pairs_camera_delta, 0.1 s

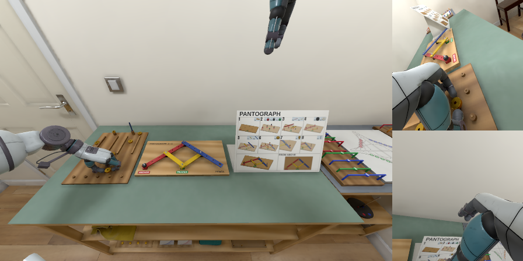R 208 -242 362, 0 78 63, 45 -56 69, 119, tips 21 -14 152, 30 130 154, 6 130 155. L -429 198 646, 1 76 65, -98 12 -13, 17, tips 24 -32 133, 26 -85 135, 9 -54 93. Base. Camera 571, 0 -77 -63

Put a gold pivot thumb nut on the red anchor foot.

R: position x=+0 y=+0 z=+0 rotation rx=+0.1 ry=-0.1 rz=-0.1 thumb thumb_x=+0 thumb_y=+0 thumb_z=+0 index index_x=+0 index_y=+0 index_z=+0 middle middle_x=+0 middle_y=+0 middle_z=+0 | L: position x=+0 y=+0 z=+0 grip=-3 thumb thumb_x=+0 thumb_y=-3 thumb_z=+0 index index_x=+0 index_y=+4 index_z=+0 middle middle_x=+0 middle_y=+0 middle_z=+0 | base forward=+0 left=+0 turn_left=+0.0
